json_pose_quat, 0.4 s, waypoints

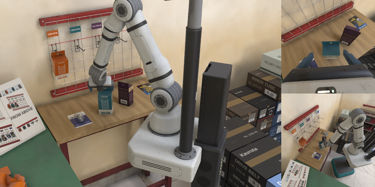R 483 -174 170, 28 -59 -76, -90 -43 0, 102. Camera -337 1201 1018, 35 -80 -48, -92 -39 -1
{"arm": {"position": [0.483, -0.174, 0.170], "rotation": [0.185, 0.792, -0.503, 0.295], "gripper": 0.102}}

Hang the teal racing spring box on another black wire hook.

{"arm": {"position": [0.471, -0.177, 0.160], "rotation": [0.187, 0.786, -0.517, 0.283]}}
